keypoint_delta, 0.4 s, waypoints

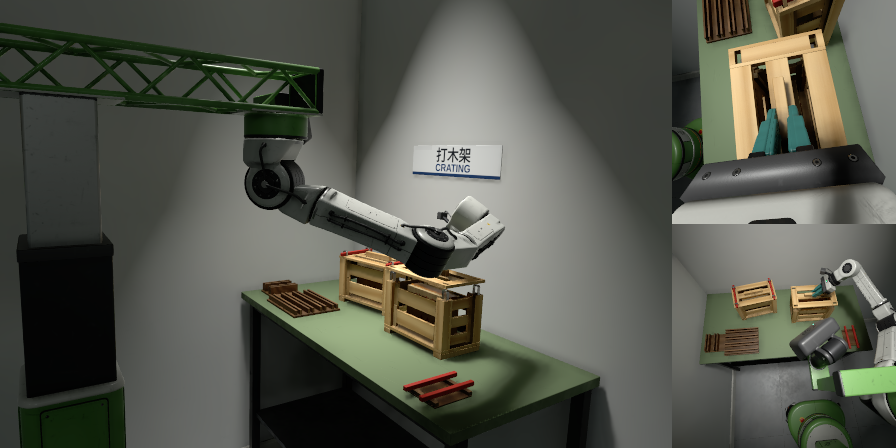R 307 320 1444, -31 80 51, 85 -1 53, 15. Base. Camera 1355, 0 14 99, 100 -3 0

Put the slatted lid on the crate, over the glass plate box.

R501516500512500508487500492 B500500500
